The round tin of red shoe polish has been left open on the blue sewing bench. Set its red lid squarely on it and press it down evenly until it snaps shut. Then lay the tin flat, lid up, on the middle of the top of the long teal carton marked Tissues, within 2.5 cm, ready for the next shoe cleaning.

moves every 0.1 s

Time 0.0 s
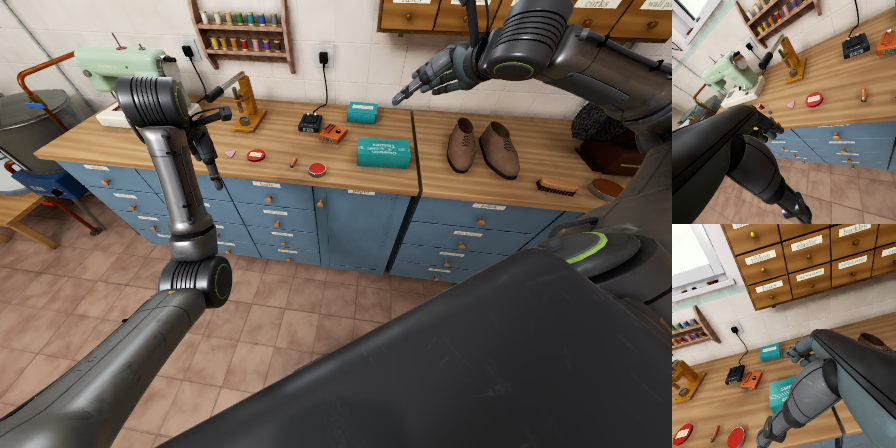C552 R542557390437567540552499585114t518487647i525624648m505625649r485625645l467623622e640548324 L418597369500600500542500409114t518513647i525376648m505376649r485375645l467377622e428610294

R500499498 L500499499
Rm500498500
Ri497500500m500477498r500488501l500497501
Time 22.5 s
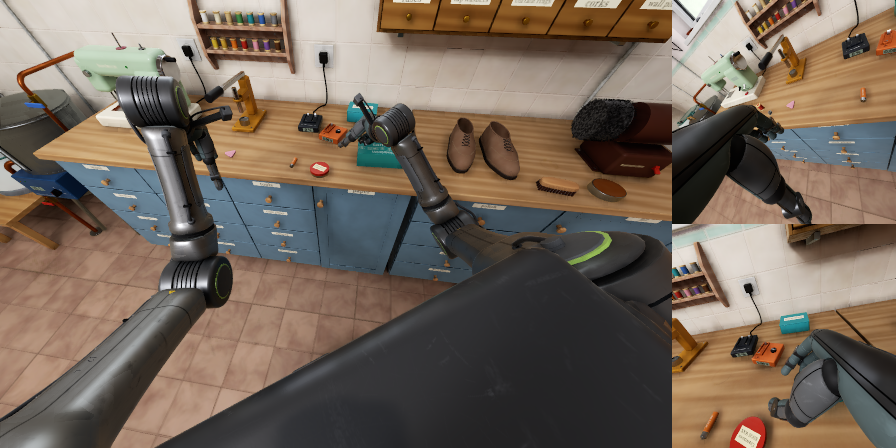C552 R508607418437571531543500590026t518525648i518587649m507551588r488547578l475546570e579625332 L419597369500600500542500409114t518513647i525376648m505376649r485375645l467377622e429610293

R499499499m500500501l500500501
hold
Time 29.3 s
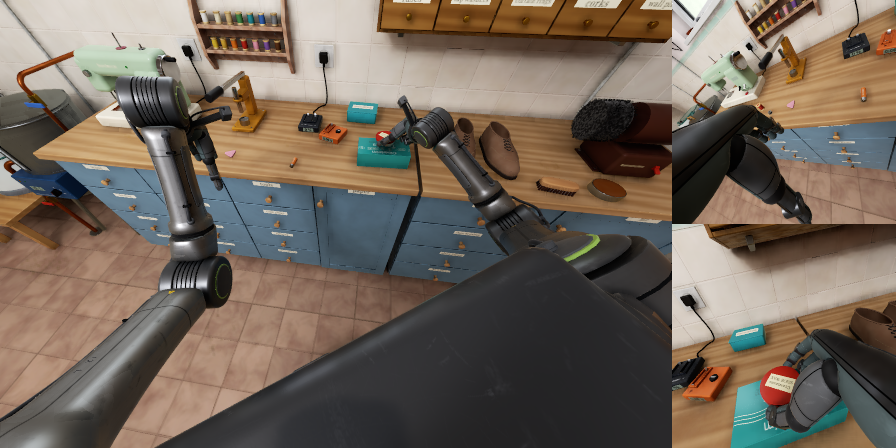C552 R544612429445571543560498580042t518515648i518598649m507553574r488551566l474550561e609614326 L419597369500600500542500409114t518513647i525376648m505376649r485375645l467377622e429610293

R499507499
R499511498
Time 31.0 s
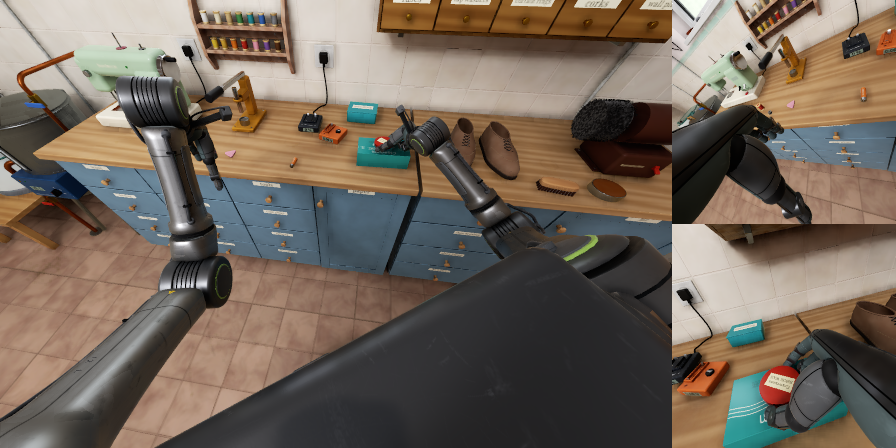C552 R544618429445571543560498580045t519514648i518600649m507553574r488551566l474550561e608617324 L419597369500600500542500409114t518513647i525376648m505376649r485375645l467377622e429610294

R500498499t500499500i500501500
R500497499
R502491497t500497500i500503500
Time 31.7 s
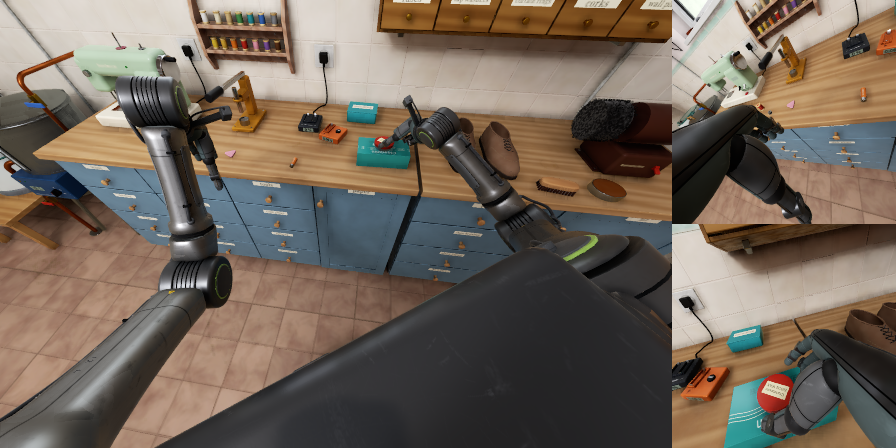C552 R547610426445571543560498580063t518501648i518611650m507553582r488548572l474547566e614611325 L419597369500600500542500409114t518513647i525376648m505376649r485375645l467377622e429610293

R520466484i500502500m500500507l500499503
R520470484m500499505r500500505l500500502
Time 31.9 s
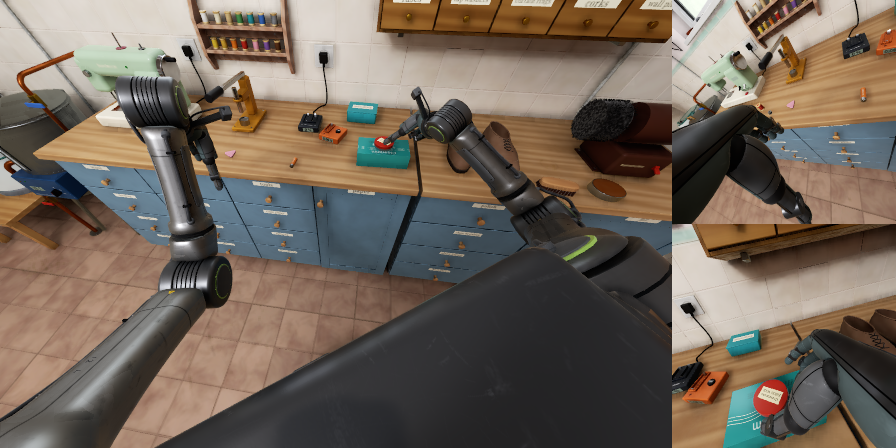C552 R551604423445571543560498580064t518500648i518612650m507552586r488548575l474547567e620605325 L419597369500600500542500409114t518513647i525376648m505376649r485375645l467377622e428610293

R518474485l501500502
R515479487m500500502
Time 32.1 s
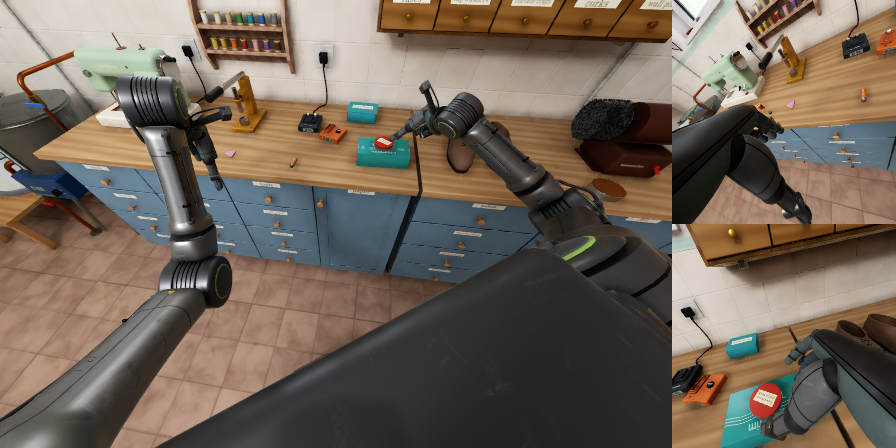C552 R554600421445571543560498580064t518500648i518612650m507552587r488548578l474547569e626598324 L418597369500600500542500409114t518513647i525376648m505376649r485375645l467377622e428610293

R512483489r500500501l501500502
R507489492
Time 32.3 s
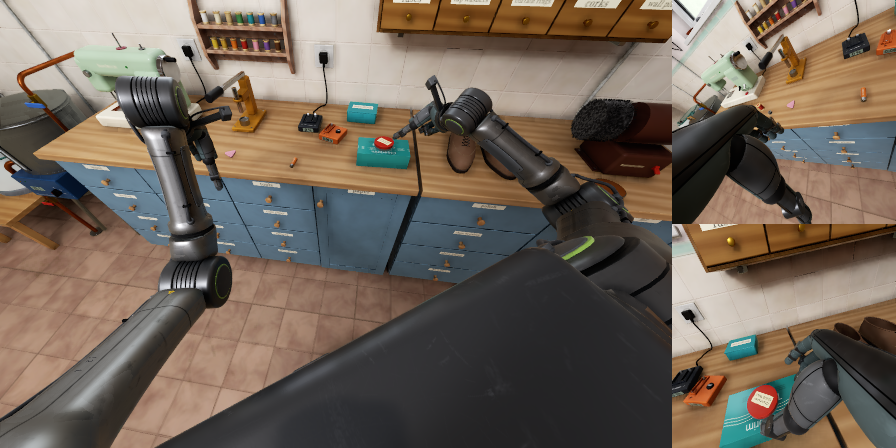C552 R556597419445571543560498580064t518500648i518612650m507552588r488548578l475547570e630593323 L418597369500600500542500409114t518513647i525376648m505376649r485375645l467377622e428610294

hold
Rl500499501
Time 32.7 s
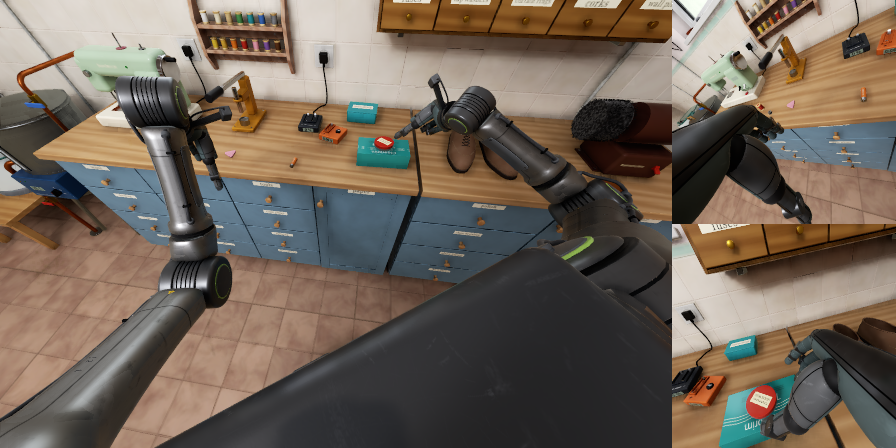C552 R556597419445571543560498580064t518500648i518612650m507552589r488548578l475546571e632590322 L418597369500600500542500409114t518513647i525376648m505376649r485375645l467377622e428610293

hold
hold
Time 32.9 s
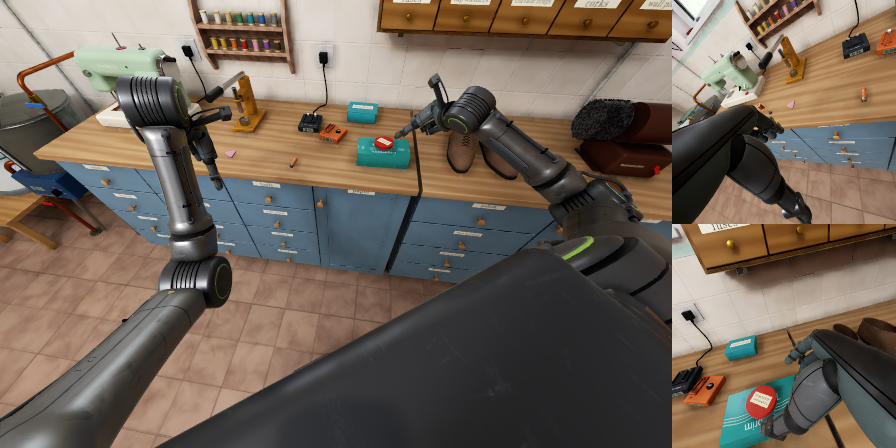C552 R556597419445571543560498580064t518500648i518612650m507552589r488548578l475546571e632590322 L418597369500600500542500409114t518513647i525376648m505376649r485375645l467377622e428610293

hold
hold
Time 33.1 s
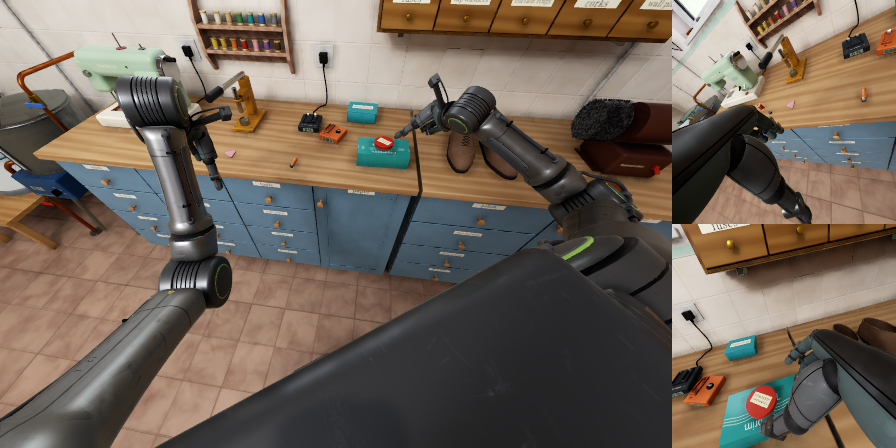C552 R556597419445571543560498580064t518500648i518612650m507552589r488548578l475546571e632590322 L418597369500600500542500409114t518513647i525376648m505376649r485375645l467377622e428610293

hold
hold
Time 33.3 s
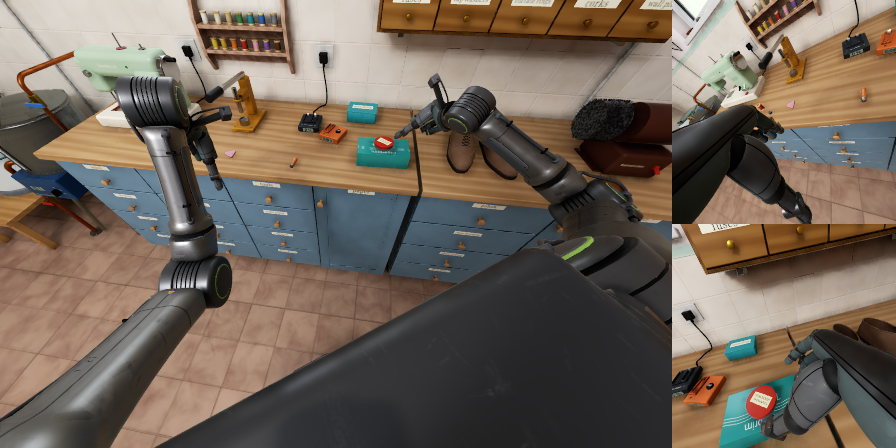C552 R556597419445571543560498580064t518500648i518612650m507552589r488548578l475546571e632590322 L418597369500600500542500409114t518513647i525376648m505376649r485375645l467377622e428610293

done
